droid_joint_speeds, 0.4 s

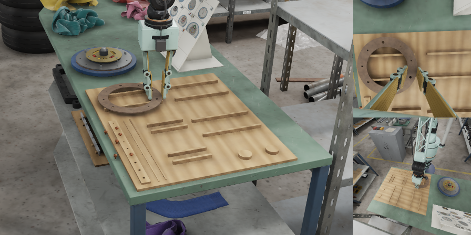R joints -38 46 100 0 34 -82, 664 488 42, 0 0 -100, 87 49 0, 34. Torso joints 164. Base. Camera 1235 -1117 919, -26 83 -50, 95 32 4

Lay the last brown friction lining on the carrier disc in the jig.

[0.00, -0.04, -0.02, 0.00, 0.07, 0.02, 1.00, 0.000, 0.000, 0.000, 0.000]
